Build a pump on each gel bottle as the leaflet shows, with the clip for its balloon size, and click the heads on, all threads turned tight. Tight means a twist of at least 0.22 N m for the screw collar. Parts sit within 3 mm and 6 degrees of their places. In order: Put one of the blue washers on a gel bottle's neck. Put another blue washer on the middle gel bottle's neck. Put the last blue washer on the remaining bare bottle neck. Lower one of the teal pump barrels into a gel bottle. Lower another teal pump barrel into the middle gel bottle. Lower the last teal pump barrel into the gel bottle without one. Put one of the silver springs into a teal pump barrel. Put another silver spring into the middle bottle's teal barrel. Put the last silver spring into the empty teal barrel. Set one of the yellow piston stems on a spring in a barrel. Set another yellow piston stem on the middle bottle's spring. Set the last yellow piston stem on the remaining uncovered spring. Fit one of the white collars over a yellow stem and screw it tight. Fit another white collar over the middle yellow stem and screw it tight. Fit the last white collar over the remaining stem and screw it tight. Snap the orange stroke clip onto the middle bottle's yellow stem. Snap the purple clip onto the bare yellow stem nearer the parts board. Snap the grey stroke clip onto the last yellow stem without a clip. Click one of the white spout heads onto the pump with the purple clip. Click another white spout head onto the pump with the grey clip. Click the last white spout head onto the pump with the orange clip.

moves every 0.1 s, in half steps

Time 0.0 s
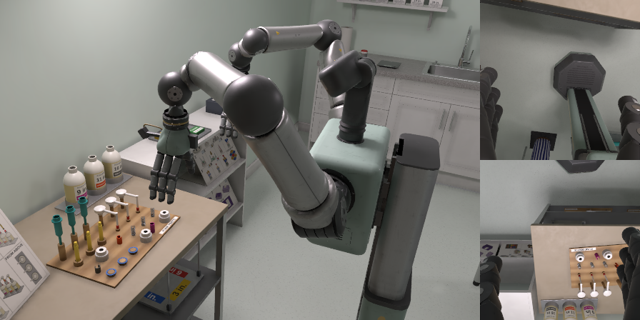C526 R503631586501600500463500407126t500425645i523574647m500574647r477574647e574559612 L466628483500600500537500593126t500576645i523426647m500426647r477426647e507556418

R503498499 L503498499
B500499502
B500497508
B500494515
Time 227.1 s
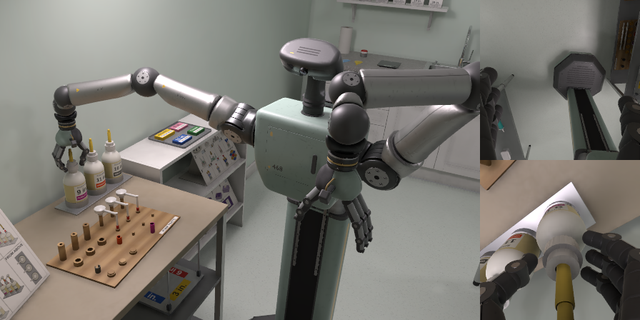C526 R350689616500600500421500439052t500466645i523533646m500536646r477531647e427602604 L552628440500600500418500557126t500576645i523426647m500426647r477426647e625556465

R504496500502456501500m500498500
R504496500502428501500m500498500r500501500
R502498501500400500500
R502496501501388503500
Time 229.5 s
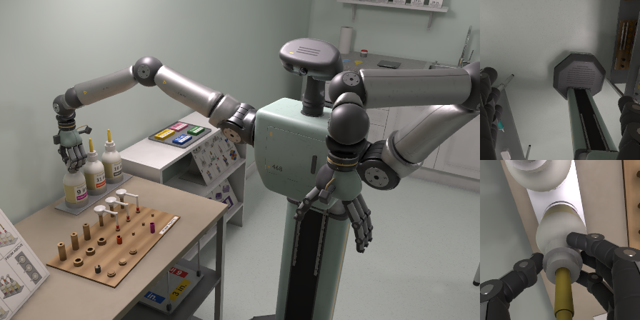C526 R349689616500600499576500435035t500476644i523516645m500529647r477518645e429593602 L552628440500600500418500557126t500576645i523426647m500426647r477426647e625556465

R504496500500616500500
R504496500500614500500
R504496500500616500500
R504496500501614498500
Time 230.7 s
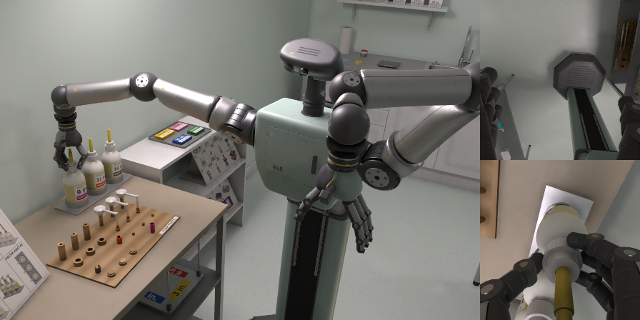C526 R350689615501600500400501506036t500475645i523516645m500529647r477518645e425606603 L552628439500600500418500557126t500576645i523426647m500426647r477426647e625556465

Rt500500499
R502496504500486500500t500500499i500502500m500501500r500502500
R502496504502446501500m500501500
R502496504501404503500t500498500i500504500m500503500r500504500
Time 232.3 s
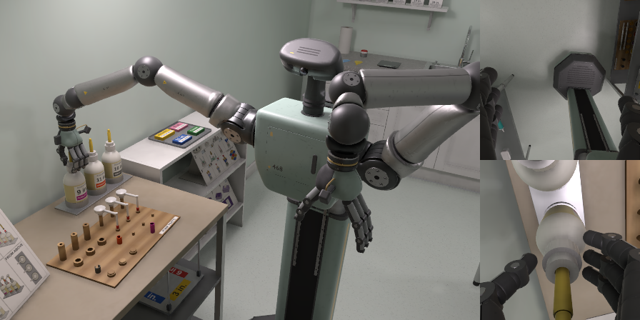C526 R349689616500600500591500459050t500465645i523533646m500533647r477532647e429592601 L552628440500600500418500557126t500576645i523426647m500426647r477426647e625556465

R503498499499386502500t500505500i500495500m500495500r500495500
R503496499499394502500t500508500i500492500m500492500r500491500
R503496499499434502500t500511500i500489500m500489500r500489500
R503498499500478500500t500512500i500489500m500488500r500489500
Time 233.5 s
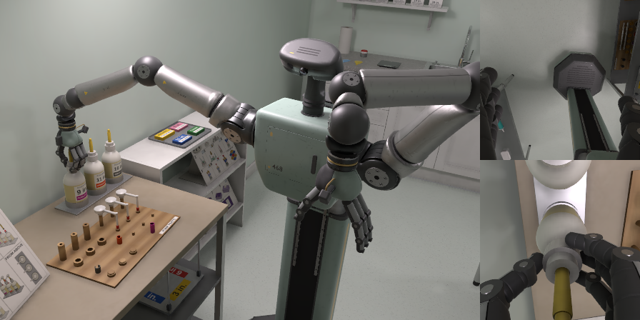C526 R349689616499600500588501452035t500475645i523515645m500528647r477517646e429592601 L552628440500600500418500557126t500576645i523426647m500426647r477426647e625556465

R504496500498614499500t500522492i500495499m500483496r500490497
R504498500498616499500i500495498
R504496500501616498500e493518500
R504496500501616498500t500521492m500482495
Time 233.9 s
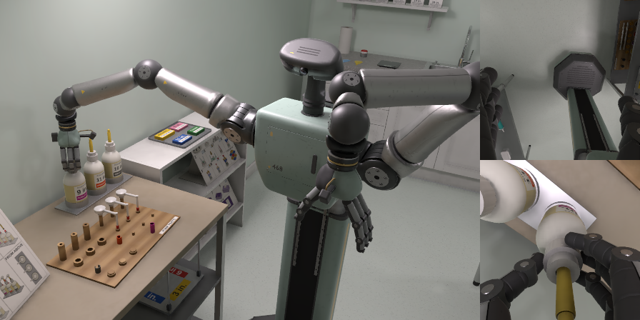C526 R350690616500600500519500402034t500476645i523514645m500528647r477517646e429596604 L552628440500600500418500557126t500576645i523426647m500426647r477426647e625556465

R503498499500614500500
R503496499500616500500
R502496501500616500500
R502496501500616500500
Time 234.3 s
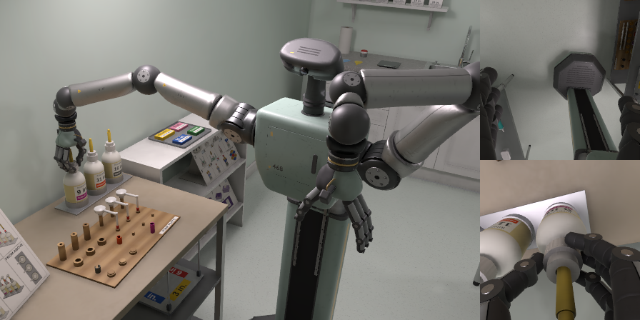C526 R350690616501600501437501422034t500476645i523514645m500528647r477516646e427601604 L552628440500600500418500557126t500576645i523426647m500426647r477426647e625556465

R502496501500616500500
R501496503500614500500
R501496503500608500500t500516495i500496499m500486497r500493498
R501496503500566500500t500506498i500499499m500495499r500498499
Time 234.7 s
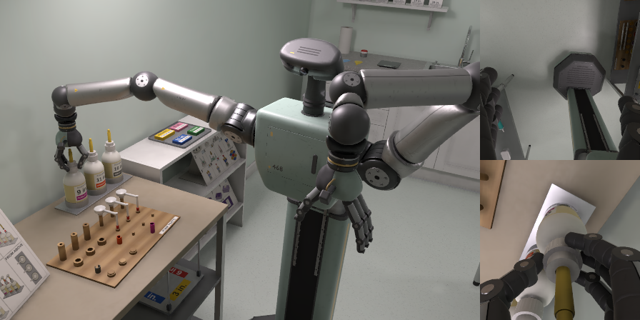C526 R350690615501600500400501497035t500476645i523514645m500528647r477516646e425606604 L552628439500600500418500557126t500576645i523426647m500426647r477426647e625556465

Rt500500499i500501500m500501500r500501500
Rt500500499
R502496504502488501500t500500499i500501500m500501500r500501500
R502496504502448501500i500502500m500501500r500501500
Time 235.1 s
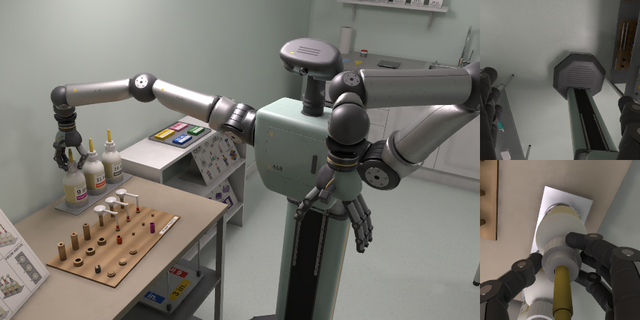C526 R350690615501600500400501504039t500473645i523515645m500530647r477517646e425607603 L552628440500600500418500557126t500576645i523426647m500426647r477426647e625556465

R502496504501406503500t500498500i500504500m500503500r500504500
R502496504499386502500t500494500i500511500m500506499r500509500
R502498504500384500500t500490500i500518500m500508499r500514500
R503498502502384501500t500492500i500517500m500505499
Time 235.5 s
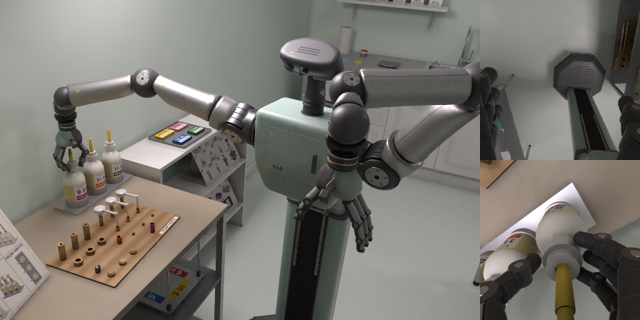C526 R350690616501600500427501432049t500468645i523526645m500535647r477525646e426603604 L552628440500600500418500557126t500576645i523426647m500426647r477426647e625556465

R503496499501386503500t500497500i500508501m500501500
R503496499499386502500i500501501m500498500
R502498501500386500500m500497500
R502498501502386501500m500497500r500501500
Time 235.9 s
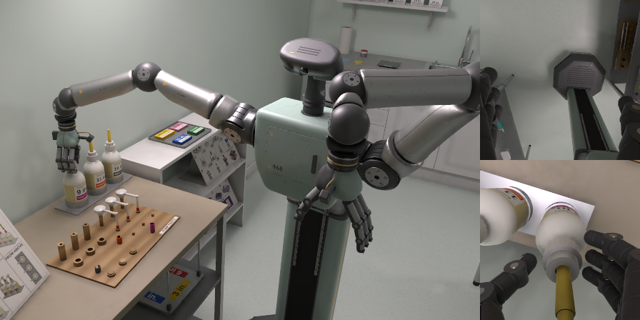C526 R350690616500600500505500400052t500465645i523534646m500535647r477532646e428597603 L552628440500600500418500557126t500576645i523426647m500426647r477426647e625556465

R503498499501384503500
R503496499499386502500
R503496499500388500500
R503498499502388501500
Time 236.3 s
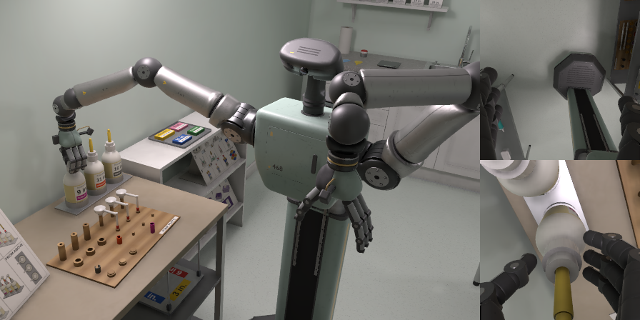C526 R350690616500600501580500440051t500465645i523533646m500534647r477533646e429593601 L552628440500600500418500557126t500576645i523426647m500426647r477426647e625556465

R501498498501384503500t500501500i500499500m500498500r500499500
R503498499499384502500t500505500i500495500m500495500r500495500
R503496499499396502500t500508500i500492500m500492500r500492500
R504498500499434502500t500511500i500489500m500489500r500489500
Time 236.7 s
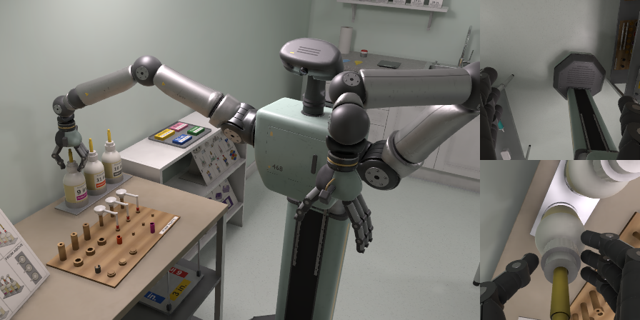C526 R349690616500600500598500521043t500468645i523530647m500529647r477529646e429591598 L552628440500600500418500557126t500576645i523426647m500426647r477426647e625556465

Rt500512500i500488500m500488500r500489500
R502496501500498500500t500503500i500496500m500499499r500496500
Rt500507498i500500499m500495498r500500499
Rt500515494i500498498m500490496r500498498
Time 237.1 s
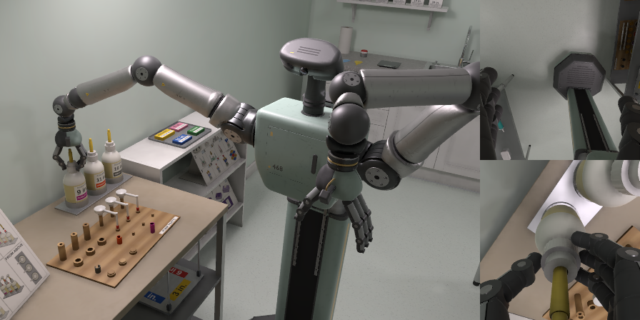C526 R349690616500600500595500531038t500473645i523521646m500528647r477521646e429591598 L552628440500600500418500557126t500576645i523426647m500426647r477426647e625556465

R502498501500508500500t500520492i500494497m500486496r500494497
R503496502500548500500
R505496503500594500500t500519493i500494499m500482496r500493499
R505496503500612500500r500494499
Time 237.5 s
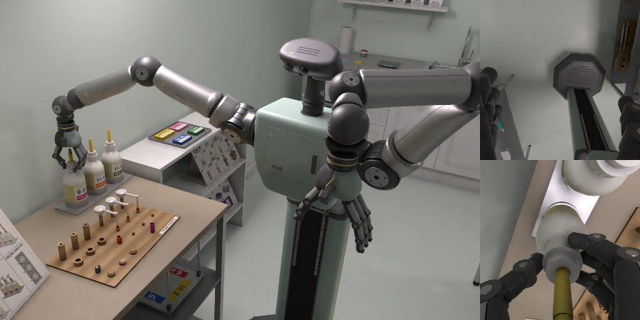C526 R349690616500600500600500495035t500475644i523517644m500529647r477518644e429592599 L552628440500600500418500557126t500576645i523426647m500426647r477426647e625556465

R505496503500614500500m500481495
R505496503500614500500t500519493
R506496501500616500500
R504496500500618500500
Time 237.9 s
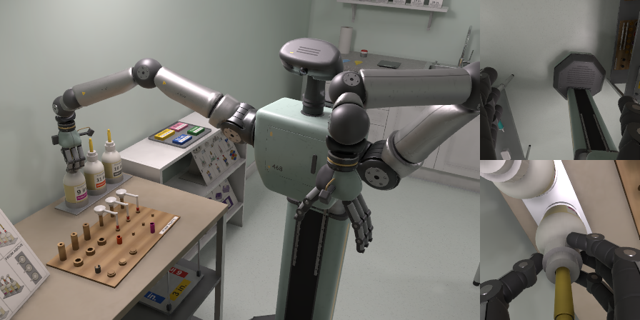C526 R349690616500600500560500420035t500475644i523516645m500528647r477517645e429595603 L552628440500600500418500557126t500576645i523426647m500426647r477426647e625556465

R504496500500616500500e493518500
R503496502500614500500
R504496500500614500500
R503496502500614500500
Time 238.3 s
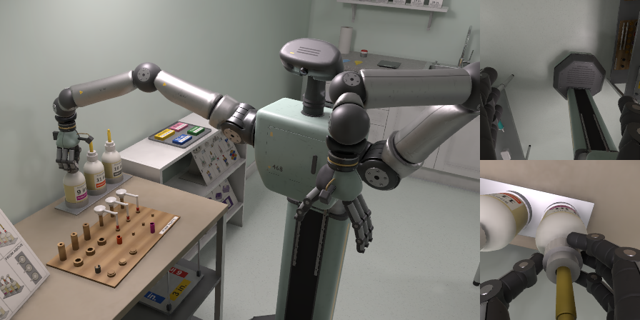C526 R350690616500600500487500401035t500476644i523516645m500529647r477517645e428599604 L552628440500600500418500557126t500576645i523426647m500426647r477426647e625556465

R503496502500616500500
R502496501501616498500
R502496501501616498500
R502496501500614500500
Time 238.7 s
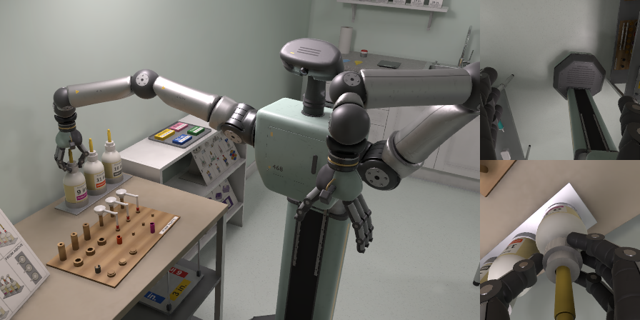C526 R350690616501600500410501457035t500475644i523516645m500528647r477517645e426605604 L552628439500600500418500557126t500576645i523426647m500426647r477426647e625556465

R501496503500608500500t500514496i500497499m500486497r500497499
R502496504500566500500t500505499i500499500m500495499r500499500
Rt500500499i500501500m500501500r500501500
R502496504t500500499
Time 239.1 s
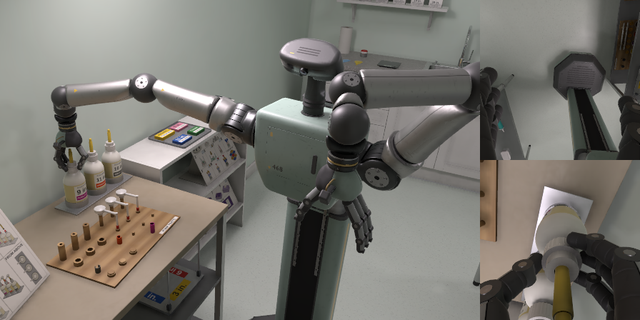C526 R350690615501600499400501507037t500474645i523516645m500529647r477517645e425607604 L552628439500600500418500557126t500576645i523426647m500426647r477426647e625556465

R502496504502488501500t500500499i500502500m500501500r500502500
R502496504502446501500i500502500m500501500
R502496504502404501500t500498500i500504500m500503500r500504500
R503496502500386500500t500494501i500510501m500506500r500510501
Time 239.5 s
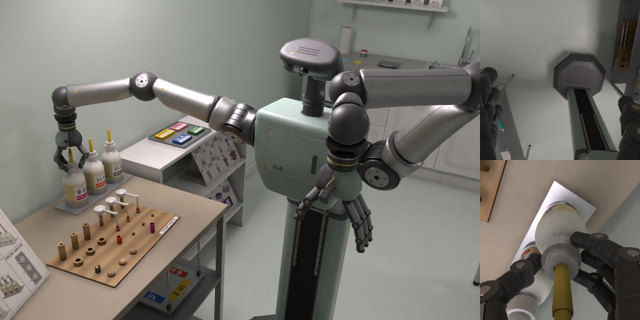C526 R350690616501600500405501470040t500472644i523521645m500531647r477519645e426605604 L552628440500600500418500557126t500576645i523426647m500426647r477426647e625556465

R504498500499384502500t500491501i500514501r500512502
R503498499499386502500t500494501i500511501m500503500r500510502
R502496501501384503500t500497500m500500499r500506501
R502496501502386501500i500501500m500498500r500504500
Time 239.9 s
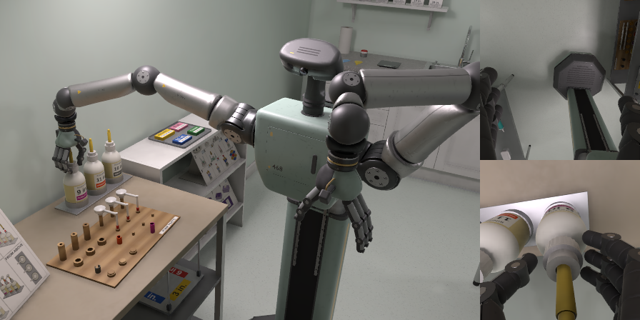C526 R350690616500600500463500407051t500465645i523533646m500535647r477531647e427600604 L552628440500600500418500557126t500576645i523426647m500426647r477426647e625556465

R503498499500386500500m500498500
R503498499499386502500
R502496501499386502500
R502496501501388503500
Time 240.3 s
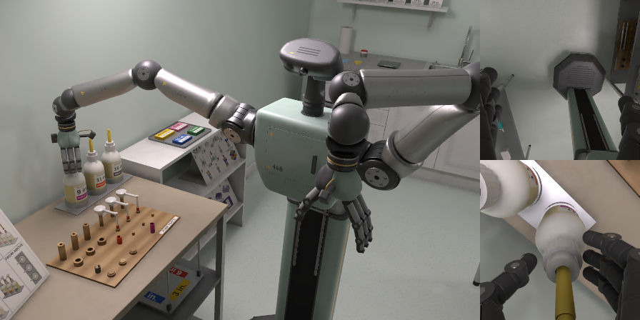C526 R349690616501600500548500412050t500465645i523533646m500533647r477533647e429595603 L552628440500600500418500557126t500576645i523426647m500426647r477426647e625556465

R501496498501386503500
R503498499502386501500
R503498499502388501500t500502500i500499500m500498500r500498500
R503498499499386502500t500505500i500495500m500494500r500495500
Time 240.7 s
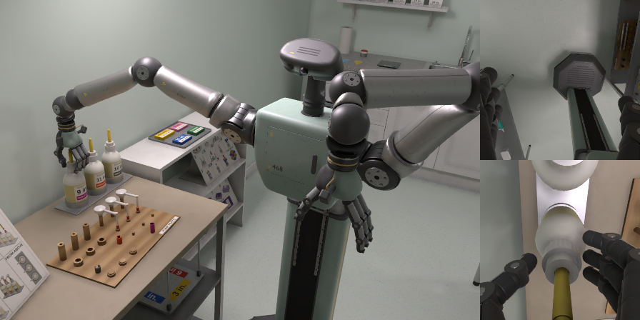C526 R349690616500600501598500480049t500465645i523533646m500533647r477533647e429592599 L552628440500600500418500557126t500576645i523426647m500426647r477426647e625556465

R503496499499394502500t500509500i500492500m500491500r500491500
R504498500500436500500t500511500i500489500m500489500r500489500
R503498499500478500500t500512500i500489500m500499500r500489500
Rt500501500i500499500m500498499r500499500
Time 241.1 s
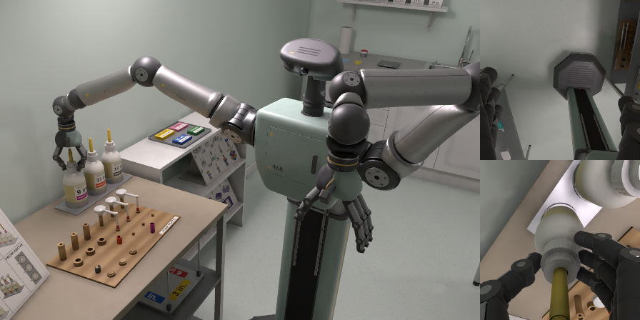C526 R349690616500600500595500531037t500473646i523522646m500527648r477522647e429592597 L552628440500600500418500557126t500576645i523426647m500426647r477426647e625556465

Rt500507497i500500499m500493498r500499499
R503498502499508502500t500514494i500497498m500487496r500497497
R503496502499544502500t500520492i500493497m500485496r500492497
R503496502500582500500i500494498m500485496r500494498
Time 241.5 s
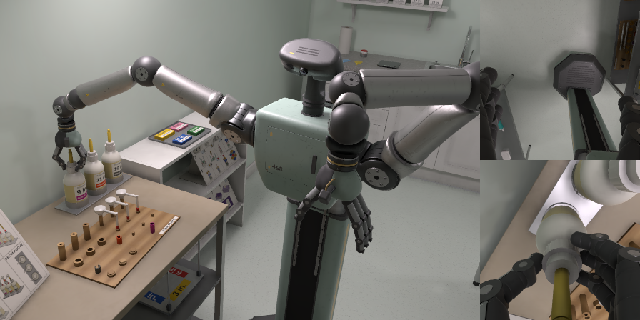C526 R349690616499600500597501525035t500475644i523520645m500528647r477520645e429592598 L552628440500600500418500557126t500576645i523426647m500426647r477426647e625556465

R505496503500598500500t500520493i500495499m500482496r500494499
R505496503500600500500m500481495
R506496501498598499500
R504496500500602500500m500480495
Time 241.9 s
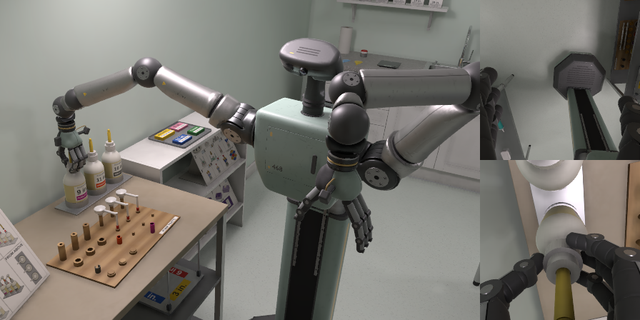C526 R349690616500600500584500446035t500476644i523515644m500528647r477518645e429594601 L552628440500600500418500557126t500576645i523426647m500426647r477426647e625556465

R504496500500600500500
R504496500500594500500
R504496500500566500500
R502496501500542500500
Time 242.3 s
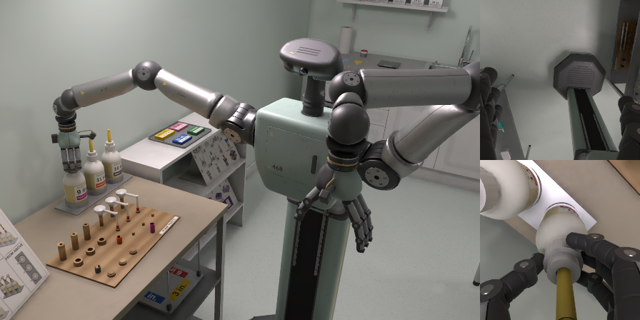C526 R350691616500600500533500406034t500476644i523515644m500529647r477518645e428597604 L552628440500600500418500557126t500576645i523426647m500426647r477426647e625556465

R502496501500528500500
R502496501500524500500
R502496501502526501500
R503496499502526501500
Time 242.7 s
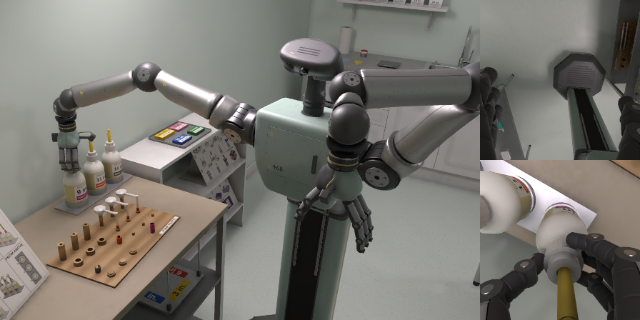C526 R350691616500600500512500401034t500477644i523516644m500529647r477518645e428598604 L552628440500600500418500557126t500576645i523426647m500426647r477426647e625556465

R502496501500518500500
R502496501500510500500
R502494501502508501500
R502496501502510501500
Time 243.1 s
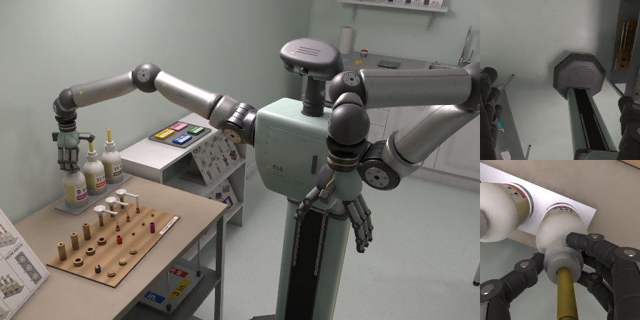C526 R350691616501600500502500400034t500477644i523516644m500529647r477518645e428599604 L552628440500600500418500557126t500576645i523426647m500426647r477426647e625556465

R502496501500510500500
R504496500500496500500
hold
hold
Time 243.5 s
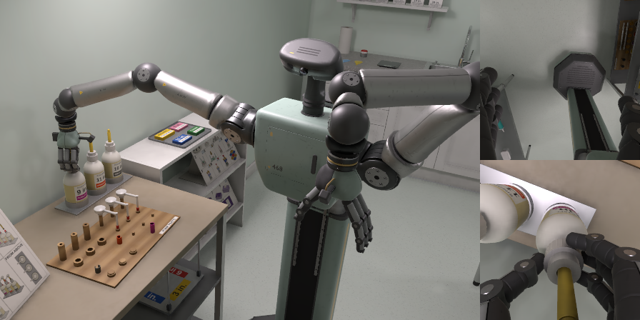C526 R350691616501600500501500400034t500477644i523516644m500529647r477518645e428599604 L552628440500600500418500557126t500576645i523426647m500426647r477426647e625556465

Rt500517494i500497499m500479494r500494498
hold
R503496502500504500500
R503496502500510500500
R504496500502510501500
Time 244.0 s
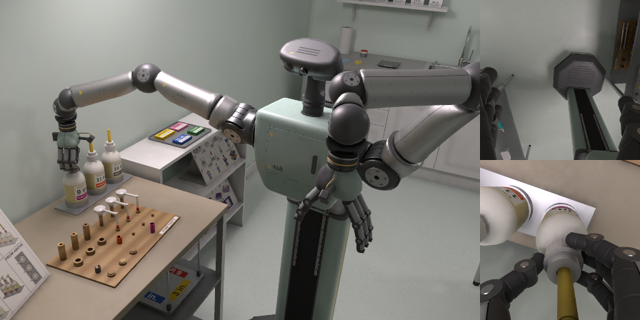C526 R350691616501600500497500400035t500476644i523515644m500529647r477518645e428599604 L552628440500600500418500557126t500576645i523426647m500426647r477426647e625556465

R504496500502506501500
hold
hold
R503496502500508500500
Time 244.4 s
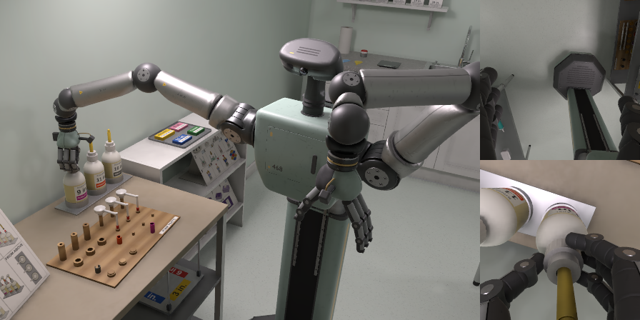C526 R350691616501600500495500400035t500476644i523515644m500529647r477518645e428599604 L552628440500600500418500557126t500576645i523426647m500426647r477426647e625556465

R503496502500514500500
R503496502500516500500
R503496502500516500500
R504496500500512500500
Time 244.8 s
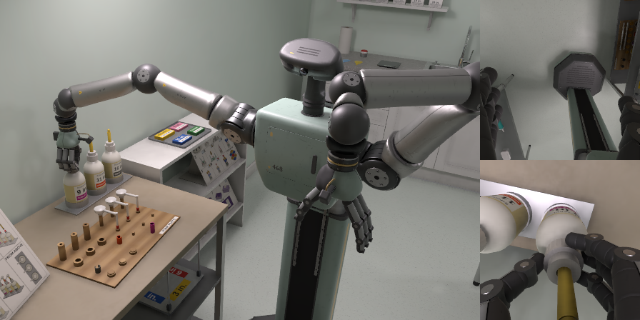C526 R350691616501600500485500401035t500476644i523515644m500529647r477518645e428600604 L552628440500600500418500557126t500576645i523426647m500426647r477426647e625556465

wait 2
Rt500513496i500499499m500484496r500495499
Rt500505499i500499500m500494499r500498500
Rt500499500i500501500m500501500r500501500
hold
R503498502t500499500i500501500
Ri500502500m500501500r500501500
Rt500497500i500504500m500502500r500503500
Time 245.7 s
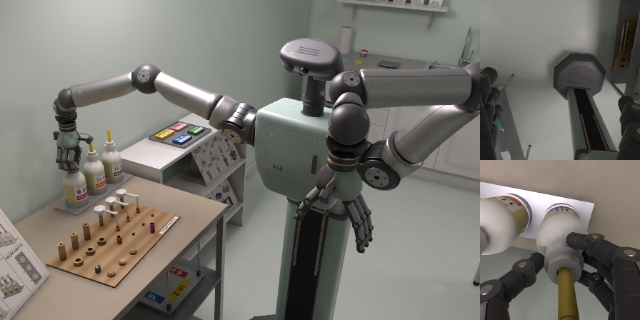C526 R350690616501600500484500401039t500474645i523516644m500531647r477521646e428600604 L552628440500600500418500557126t500576645i523426647m500426647r477426647e625556465

Rt500492500i500512501m500506499r500510500
Rt500489500i500520502m500509499r500516500
Rt500492500i500519502m500506499r500512501
R503496499t500495500i500509501m500501500r500506501
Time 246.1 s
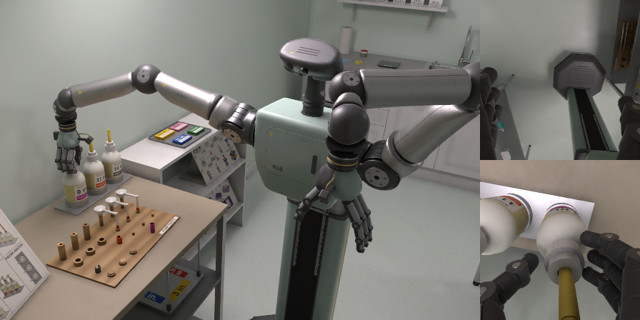C526 R350691616501600500483500401055t500466645i523533646m500539647r477534646e428600604 L552628440500600500418500557126t500576645i523426647m500426647r477426647e625556465

Rm500498500
R504494500m500497500
R504484500496500502500m500497500
R504470500494500503500
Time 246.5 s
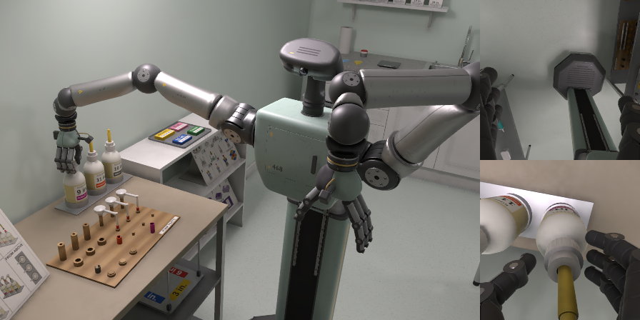C526 R350689616500600499483499401055t500464645i523536646m500537647r477535647e428599605 L552628440500600500418500557126t500576645i523426647m500426647r477426647e625556465

R506460501
R509456496499498502500t500502500i500499500m500498500r500498500
R530464480500494500500t500505500i500495500m500495500r500495500
R551476460500488500500t500508500i500492500m500492500r500492500
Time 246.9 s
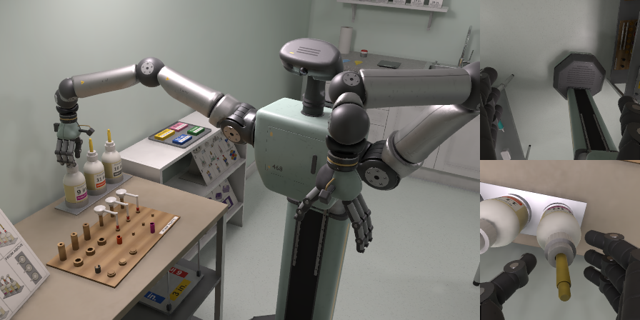C526 R352682614499600497485497401051t500465645i523534646m500534647r477533647e431593607 L552628440500600500418500557126t500576645i523426647m500426647r477426647e625556465

R567492442500480500500t500511500i500489500m500490500r500489500
R574508430500474500500t500504500i500497500m500497500r500499500
R572522421500470500500t500506499i500498500m500497499r500497499
R567532417500466500500t500501500m500498500r500498500
